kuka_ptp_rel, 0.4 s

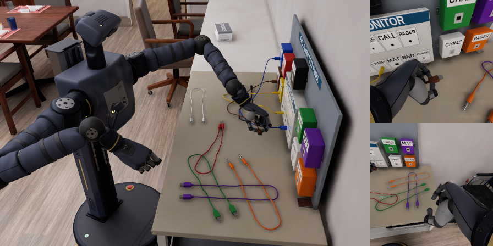R joints 73 86 -52 131 -90 63 -118, 440 -250 224, 3 50 -86, 100 -7 0, 14, tips 18 26 107, 18 67 108, 6 43 75, -10 40 67, -21 39 59. L joints 102 53 -116 96 57 -38 99, 660 242 76, 21 -45 -87, -91 -42 0, 4, tips 18 -33 107, 18 -60 109, 6 -43 64, -10 -41 57, -22 -41 52. Torso joints 591. Base. Camera 949 -910 941, -40 72 -57, 88 47 -4

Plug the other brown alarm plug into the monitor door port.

R: PTP_REL {A1 -0.02, A2 0.18, A3 0.01, A4 0.08, A5 0.09, A6 -0.12, A7 -0.06}
R: GRIP(14.5)
L: PTP_REL {A1 0.35, A2 0.20, A3 0.18, A4 0.29, A5 0.39, A6 -0.38, A7 -0.34}
L: GRIP(0.0)
L: SET_middle({middle_x 0.0, middle_y -1.8, middle_z -1.4})
L: SET_ring({ring_x -0.8, ring_y -1.6, ring_z -2.2})
